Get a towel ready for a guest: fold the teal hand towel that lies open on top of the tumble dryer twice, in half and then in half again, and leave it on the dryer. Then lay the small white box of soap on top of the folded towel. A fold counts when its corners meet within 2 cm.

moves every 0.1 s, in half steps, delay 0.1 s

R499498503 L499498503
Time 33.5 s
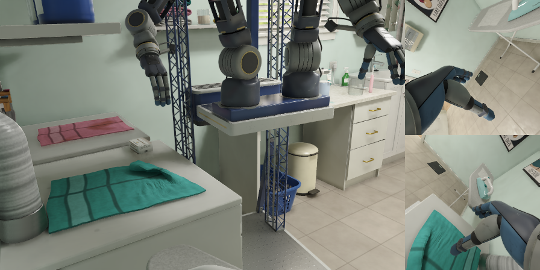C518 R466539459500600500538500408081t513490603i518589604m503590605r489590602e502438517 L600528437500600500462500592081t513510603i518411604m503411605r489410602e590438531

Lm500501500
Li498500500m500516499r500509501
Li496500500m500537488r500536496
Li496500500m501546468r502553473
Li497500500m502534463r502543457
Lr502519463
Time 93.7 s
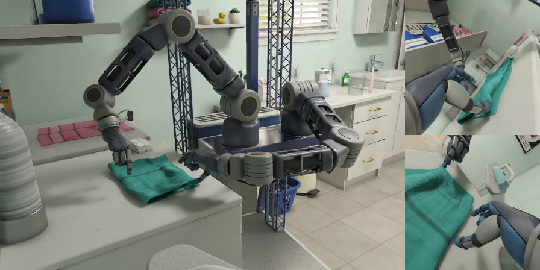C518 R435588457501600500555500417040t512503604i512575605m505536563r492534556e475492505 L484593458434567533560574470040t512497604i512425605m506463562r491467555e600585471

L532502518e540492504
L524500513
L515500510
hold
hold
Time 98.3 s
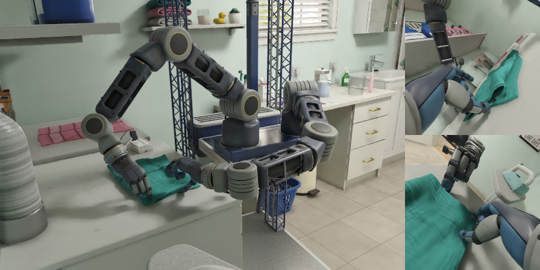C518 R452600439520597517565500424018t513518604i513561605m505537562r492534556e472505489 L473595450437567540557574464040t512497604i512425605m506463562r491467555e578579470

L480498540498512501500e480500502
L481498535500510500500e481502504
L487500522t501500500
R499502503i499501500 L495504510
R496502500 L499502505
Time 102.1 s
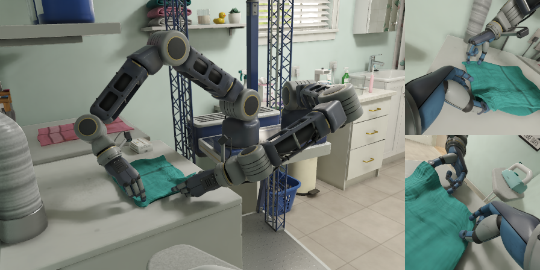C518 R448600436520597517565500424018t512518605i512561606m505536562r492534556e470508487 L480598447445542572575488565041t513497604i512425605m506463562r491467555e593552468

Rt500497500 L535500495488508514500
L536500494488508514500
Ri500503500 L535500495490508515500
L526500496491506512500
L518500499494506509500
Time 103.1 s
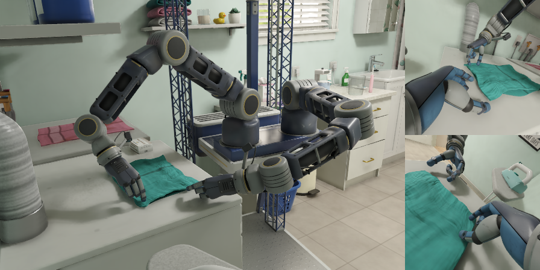C518 R448600436520597517565500424019t513518604i513561605m505536562r492534556e470507487 L490599445445542572581506558041t513497604i512425605m506463562r491467555e603563468

R499486503i499505500 L498480501485510502500
R499472503t499494500i499507500 L497466502473520505500
R500460507t500495500i500506500 L491460508461530505500
R497454514498502504500i500504500 L483464518452536506500
R488460526495504508500i501501500 L475466529446540507500
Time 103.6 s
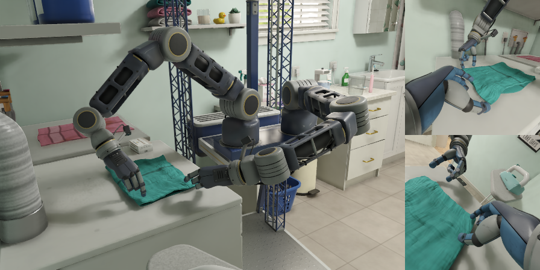C518 R448593437519597516565500424028t512512604i512568605m505536562r492534556e472503489 L488592446458560568591522536041t513497604i512425605m506463562r491467555e597558468

R482470539492506510500t500497500i500503500 L472470535442544509500
R478480548488506512500i500502500 L469472542440548508500
R477488551489506513500t500495500i500504500 L466478548437548508500
R478494548489506513500 L464480552435550509500
R479494546491506512500t500496500i500504500 L463484555435550509500
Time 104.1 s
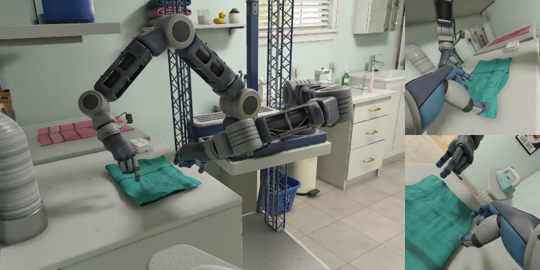C518 R442589448509599506560500420035t512507604i512572605m505536562r492534556e475495499 L480587456476589539591534478041t513497604i512425605m506463562r491467555e584549468

R481494542493504511500t501497500 L461488556438548509500
R485496537493504511500t501497500i500503500 L464492557441546510500e467470511
R488498531494504509500 L466496556444542508500e470472511
R492498521496502505500 L468498552450538507500
R496496512 L470502546457532507500
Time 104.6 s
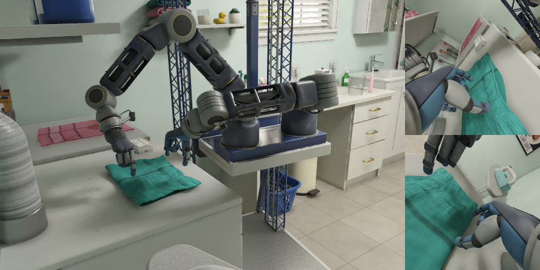C518 R437588456501600500557500418040t513503604i512576605m505536562r492534556e476492506 L470586469477597497569514429041t513497604i512425605m506463562r491467555e575540471

L475508541464526506500
L480510536474518504500
L486510527485512502500
L491506517
hold
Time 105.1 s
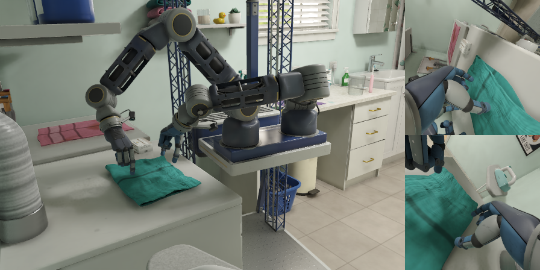C518 R437588457500600500557500418040t513503604i512576605m505536562r492534556e476492506 L465588476472594481557500418041t513497604i512425605m506463562r491467555e570536473

hold
hold
R501508502500502500500 L503510501
R501520502 L503522501498502501500
R501530502 L503530501
R499534503498502501500 L500532500
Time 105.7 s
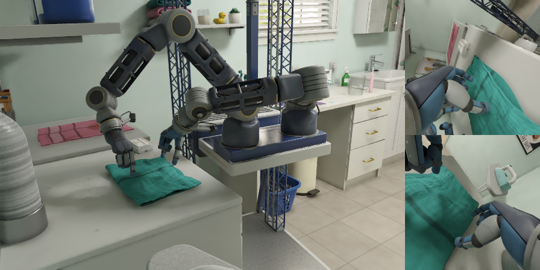C518 R437591456500600500557500418040t513503604i512576605m505536562r492534556e474493505 L465592476471594481556500417041t513497604i512425605m506463562r491467555e570538472

R499532503 L500532500
R501526502 L501528502500502500500
R501522502 L502522503
R502518503 L501516502
R502510503 L501512502
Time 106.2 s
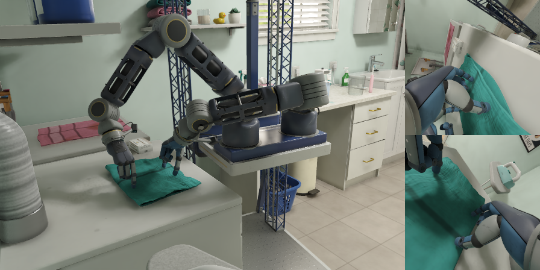C518 R437599456500600500556500417040t513503604i512576605m505536562r492534556e471496504 L465599475471594481556500417041t513497604i512425605m506463562r491467555e570542472

R499506503 L501508502
R499504503
Rt500500501
hold
hold
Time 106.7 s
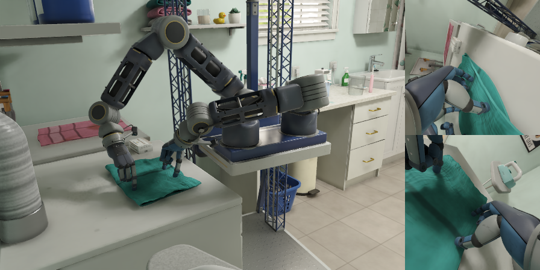C518 R437600456500600499556500417040t513503605i512576605m505536562r492534556e470497504 L465601475471594481556500417041t512497604i512425605m506463562r491467555e570543472

R501504502i500499500 L501504502t500499500i500502500
Rt500504500i501495500r500500499 Lt501494500i501506500m500500499
Rt500508500i501490500m500500497r500500498 Lt501490500i501511500m500500497r500500498
Rt500510500i500489500r500500497 Lt501488500i501512500
Rt500511500i500490500 Lt501489500i501511500m500500497r500500497
Rt500510499i500491499m500500497r500500498 Lt502489499i501510499m500500497
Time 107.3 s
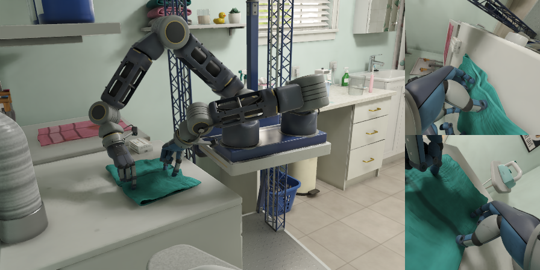C518 R437600456500600500556500417030t513509605i513567605m505536559r492534553e470497504 L465601475471594481556500417027t511488604i513435605m506463559r491467553e570543472

Rt501510499i501492499r500500498 Lt502490499i501509499r500500498
Rt501510498i501491499m500500497r500500498 Lt502491499i501508499m500500497r500500498
Rt501509499i501492500m500500497r500500498 L501504502t502492499i501507499r500500498
Rt500508499i500493499r500500498 Lt502492499i501507499m500500498r500500498
Rt500507499i500493499m500500498r500500498 Lt501492499i500507499m500500498r500499498
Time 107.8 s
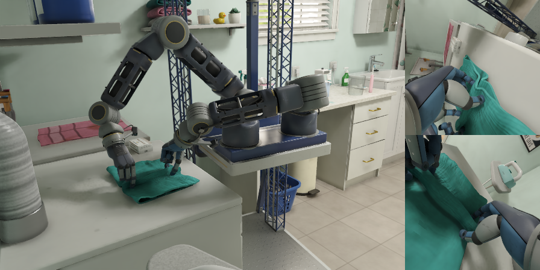C518 R437600456500600500556500417015t513520604i513558605m505537555r492534550e470497504 L465601475471594481556500417015t512480604i513443604m506463555r491466550e570543471

Rt500508499i501493499m500501498r500501498 Lm500500498r500499498
Ri501493499 Lt502492499i501507499
Rt500507499i501493499r500501499 Li501506499m500499499r500499499
Rt500507499i501493499r500501499 Lt502493499i501506499
Rt500507499i501492499 Li501507499r500499499
Rt500508498i501492498r500501499 Lt502493499r500499499
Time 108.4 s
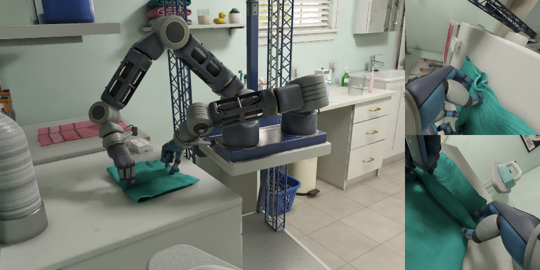C518 R437600456500600499556500417009t514524604i513554605m505538553r492536547e470497504 L465601475471594481556500417008t511475603i513448604m506462553r491464547e570543471

Ri501492498 Li501507498
Rt500508498i501492498 Lt502492498i501508498
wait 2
Ri501492498
R501500502 L503502501499500498500
R505486497498500497500 L508486493497500495500
R511470487492500495500 L512470486494500494500
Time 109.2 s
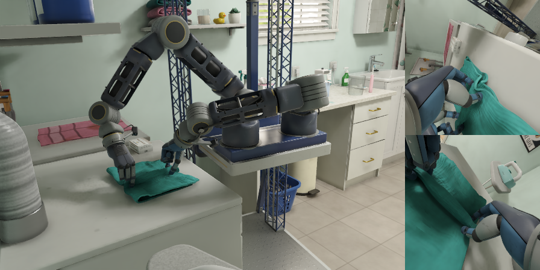C518 R438599456501600499556499417004t514527603i513551604m505538553r492536547e471497504 L466600474472594480556499417004t512472603i513450604m506462553r491464547e570542472

R515452479489500493500i501494498 L517452478490500495500t502494499i501506498
R519442474488500491500t499506499 L519442474489500493500
R522436470485500490500 L522436470488500491500t501493499
R524434467485500490500 L524436469488500491500t501493498i501506498e507460512
R526436466485500490500i501493498 L526436466486500492500e509464511
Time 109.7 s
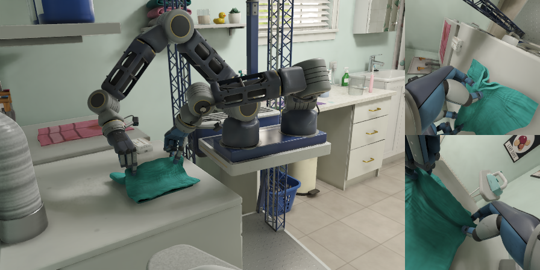C518 R443585448509599487555485418003t514529603i514550604m505538553r492536547e475492507 L471585466479593471555487418003t512472604i514451604m506462553r491464547e572531475

R528438462484500489500 L528440462486500492500t501493498
R527444460484500489500t500506498 L529442459488500491500
R527448460485500490500 L528448462488500491500
R526456466488500491500 L526454466489500493500
R524462469489500493500 L524460469491500494500
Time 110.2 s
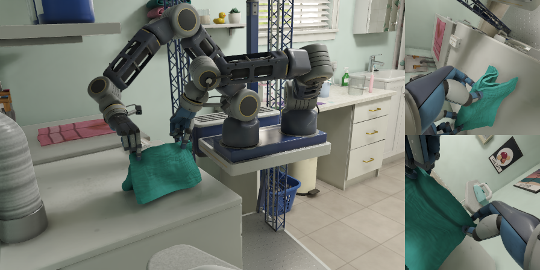C518 R451571436518595475553469421002t514530603i514550604m505538553r492536547e479489507 L479571455485591460554474420003t513472604i514451604m506462553r491464547e573522478

R519470477491500496500 L518470475492500495500
R514476485493500497500 L512478486493500497500
R508486493 L508488493
hold
hold
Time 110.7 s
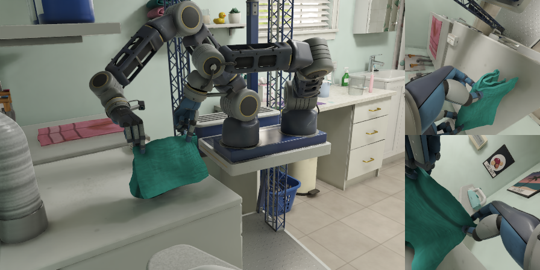C518 R454566432520593470552464423002t514530603i514551605m505538553r492536547e481488507 L482566451488589457553469421003t513472604i514452604m506462553r491464547e573520479

hold
hold
hold
R498500501
hold
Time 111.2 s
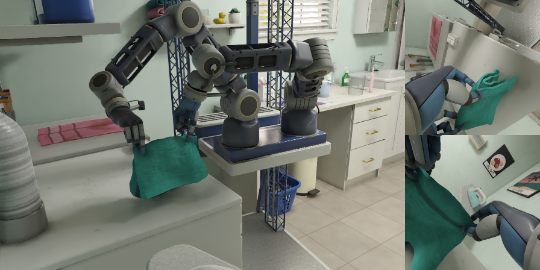C518 R453566432520593470552464423002t514530603i514551605m505538553r492536547e481488507 L482566451488589457553469421003t513472604i514451604m506462553r491464547e573520479

hold
hold
hold
hold
hold
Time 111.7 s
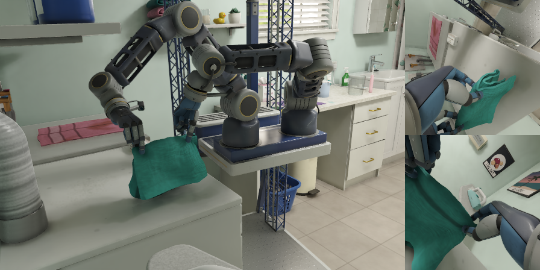C518 R453566432520593470552464423002t514530603i514551605m505538553r492536547e480488507 L481566451488589457553469421003t513472604i514451604m506462553r491464547e573520479

hold
hold
hold
hold
hold
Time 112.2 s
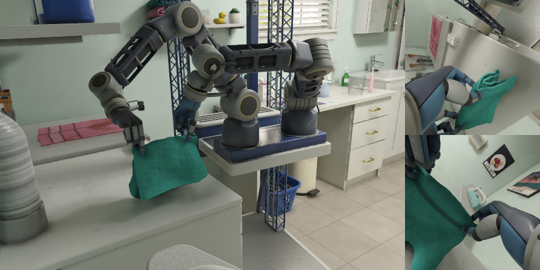C518 R453566432520593470552464423002t514530603i514551605m505538553r492536547e480488507 L481566451488589457553469421003t513472604i514451604m506462553r491464547e573520479

hold
hold
hold
hold
hold
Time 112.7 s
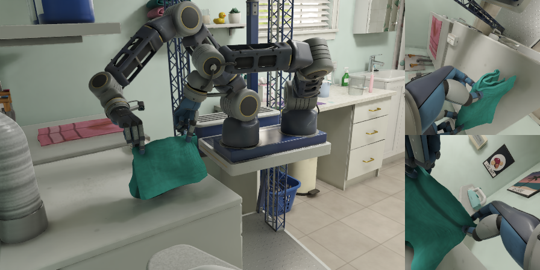C518 R453566432520593470552464423002t514530603i514551605m505538553r492536547e480488507 L481566451488589457553469421003t513472604i514451604m506462553r491464547e573520479

hold
hold
hold
hold
hold
hold
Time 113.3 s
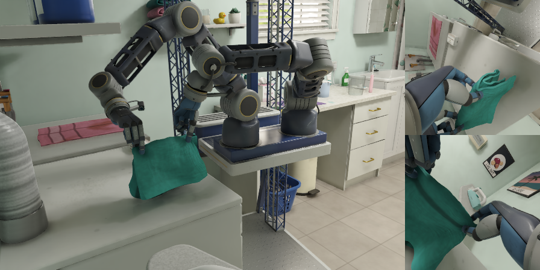C518 R453566432520593470552464423002t514530603i514551605m505538553r492536547e480488507 L481566451488589457553469421003t513472604i514451604m506462553r491464547e573520479

hold
hold
hold
R502486503 L501486502
R502474503 L501476502
R499470503 L500472504
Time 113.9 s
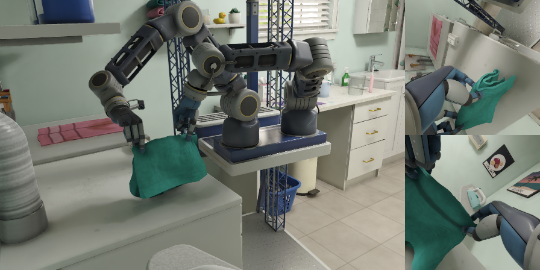C518 R453564432520593470552464423002t514530603i514551605m505538553r492536547e482487508 L482564451488589457553469421003t513472604i514452604m506462553r491464547e573519480

R499476503 L500474504
R501484502
L501494502
hold
hold
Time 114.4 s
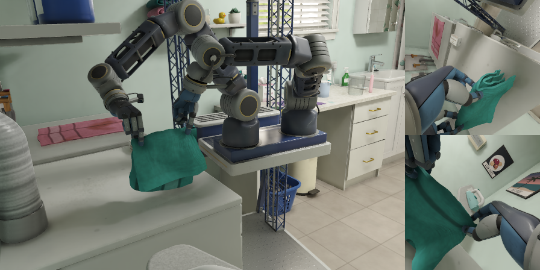C518 R453561432520593470552464423002t514530603i514551605m505538553r492536547e483486508 L482561451488589457553469421003t513472604i514451604m506462553r491464547e573518480

hold
hold
hold
hold
hold
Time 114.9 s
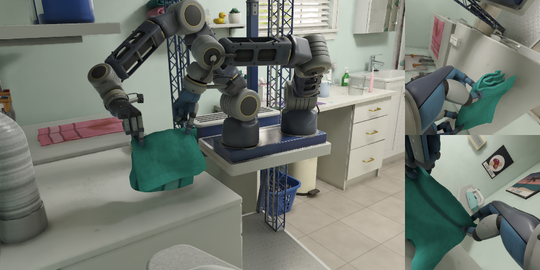C518 R453561432520593470552464423002t514530603i514551605m505538553r492536547e483486508 L482561451488589457553469421003t513472604i514451604m506462553r491464547e573518480

hold
hold
hold
hold
hold
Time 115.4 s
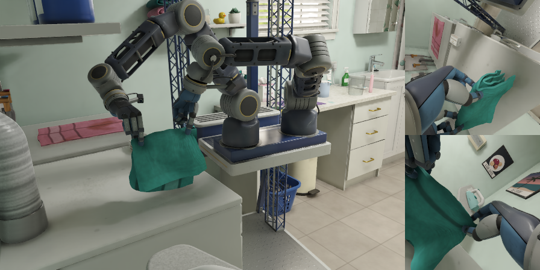C518 R453561432520593470552464423002t514530603i514551605m505538553r492536547e483486508 L482561451488589457553469421003t513472604i514451604m506462553r491464547e573518480

hold
hold
hold
hold
hold
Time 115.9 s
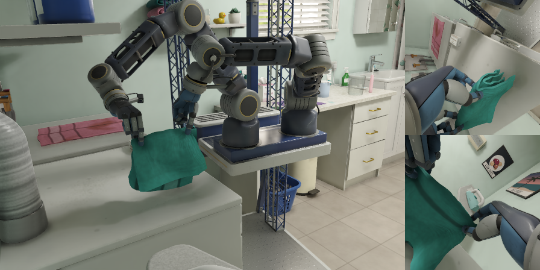C518 R453561432520593470552464423002t514530603i514551605m505538553r492536547e483486508 L482561451488589457553469421003t513472604i514451604m506462553r491464547e573518480

hold
hold
hold
hold
hold
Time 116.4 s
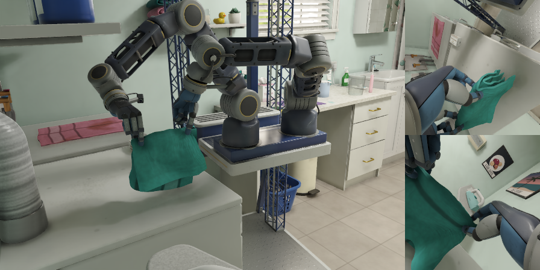C518 R453561432520593470552464423002t514530603i514551605m505538553r492536547e483486508 L482561451488589457553469421003t513472604i514451604m506462553r491464547e573518480

hold
hold
hold
hold
hold
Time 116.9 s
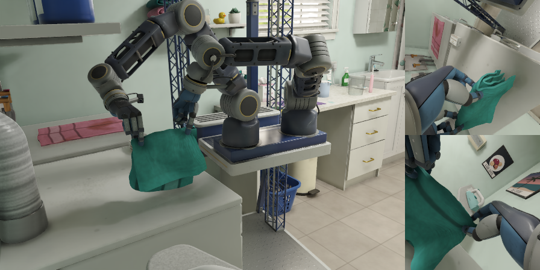C518 R453561432520593470552464423002t514530603i514551605m505538553r492536547e483486508 L482561451488589457553469421003t513472604i514451604m506462553r491464547e573518480

hold
R500500504 L500500504
R496516509 L496514512
R491534517 L489530521
R483544526499500498500 L480536533499500498500
R478544537 L473534544e486508499
R470538551496500498500 L466530556497500499500e479504503
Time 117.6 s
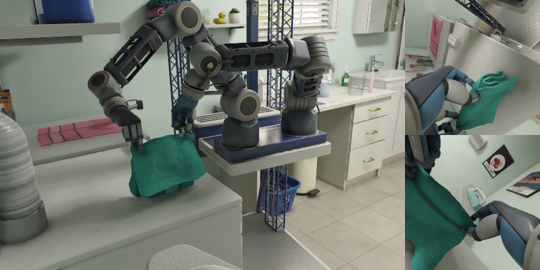C518 R451568436521593470552464423002t514530603i514551605m505538553r492536547e478489508 L478567456488589456553468421003t513472604i514451604m506462553r491464547e571519480

R462530560495500499500t500505499 L462526560496500498500e474496511
R455522569493500497500 L459522567493500497500e463490516
R453516573492500495500 L457520568493500497500
R452512576492500495500 L455520572493500497500
R452512576492500495500i501492498 L456522574492500495500
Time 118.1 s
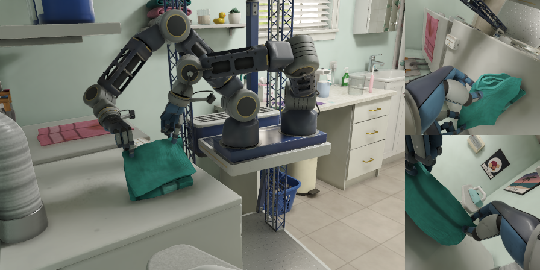C518 R440576452523591465551458425002t514530603i514550605m505538553r492536547e469494515 L467575472491588453552464423003t513472604i514452604m506462553r491464547e561517484

R455520572491500494500 L456528571492500495500
R457530568490500492500t500506498 L459536564492500495500
R462542560489500493500i501491497 L464544557491500494500
R468550552489500493500 L470548551490500495500
R473550544491500494500 L473548544490500495500e455518518
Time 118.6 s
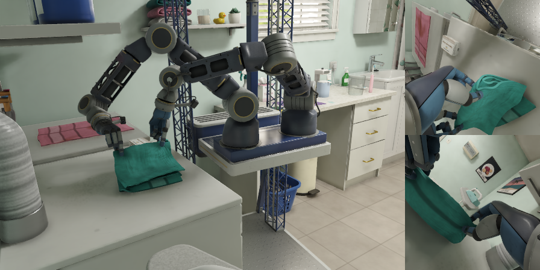C518 R428584470529586457548448429002t513530603i514550605m505538553r492536547e457506523 L456584488495584446550455426003t513472604i514452604m506462553r491464547e547517492

R475546541492500495500 L475546541492500495500e458520516
R479540534493500497500 L478540537495500496500
R480532533496500498500 L480530533
R484522528 L486520527
R488514523i501492497 L489512521i501506499
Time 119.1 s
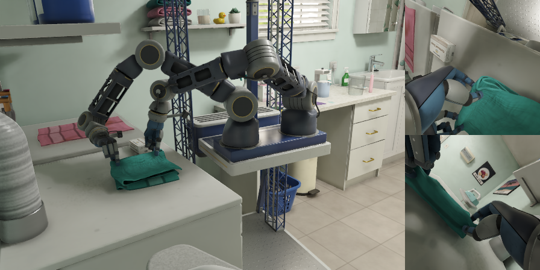C518 R422595479532582453546443432002t513530603i513550605m505538553r492536547e449516528 L450595498498582442548450428002t513472604i514451604m506462553r491464547e537521496

R494504513t500499500i500499499m500500502r500499502 L494504513t500500499i500499501m500500501r500501502
R497500507t499486502i499513501m500500504r500499504 L496500509t500513501i499486502m500501503r500501504
R497496507t500477502i499522501m500498507r500500506 L497496507t500522501i499477501m500503507r500502508
R497494507t500478500i500521500m500499507r500500506 L498494508t500520501i499479500m500501507
R496492509t500487499i500512499m500500505r500499504 L496492509i500488499m500500505
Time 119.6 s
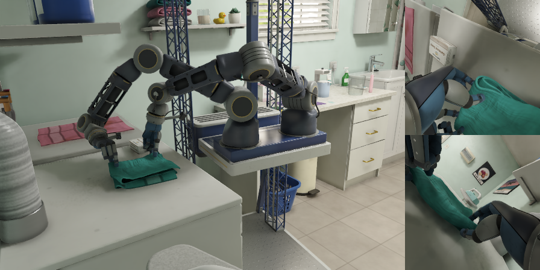C518 R420596482532582453546443432025t513514605i512567606m505536559r492535552e448517529 L448596500498582442548450428025t513487605i513434606m506464558r492466553e536521497

R496492509r500498503 L495492510m500499503r500500502
R496492512 L496492512
R496490512t500499500r500500501 L496490512t500502500i500499500
R495476510504500502500 L496476509504500502500
R496458509509502506500t500498500i500502500 L498460508508500505500i500498500
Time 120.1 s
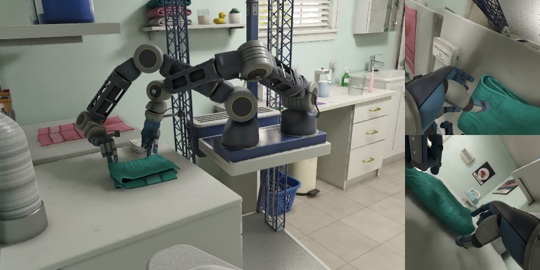C518 R418594484532582453546443432038t512505604i513574605m505537562r492534556e449516530 L447594503498582442548450428038t513496605i513426605m506463562r491466556e535521498

R499446514512506509500 L504446502510496505500i500499500
R503444524515514510500t500497500i500503500 L511442496513492506500t500501500i500499500
R509452539517526509500e556430504 L527446483516486504500
R516462549517538509500t500496500i500503500e564426501 L541454475518480503500
R518472557516548507500e568430496 L549460466519474500500
